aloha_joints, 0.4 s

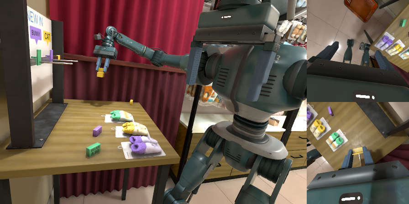R joints 103 94 -84 76 -74 95 -57, 374 -593 212, 31 29 -90, 67 -74 -1, 29. L joints 116 28 -90 97 114 -98 71, 417 81 275, 0 0 -100, 0 -100 0, 110. Torso joints 332. Base. Camera 688 231 304, -62 -74 -26, -78 61 14
[2.021, 0.485, -1.576, 1.701, 1.996, -1.717, 1.247, 1.00, 1.801, 1.645, -1.469, 1.323, -1.283, 1.664, -0.988, 0.27, 0.332, 0.000, 0.000, 0.000]

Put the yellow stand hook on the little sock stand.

[2.021, 0.485, -1.577, 1.702, 1.995, -1.716, 1.247, 1.00, 1.820, 1.624, -1.386, 1.454, -1.443, 1.607, -0.403, 0.19, 0.332, 0.000, 0.000, 0.000]
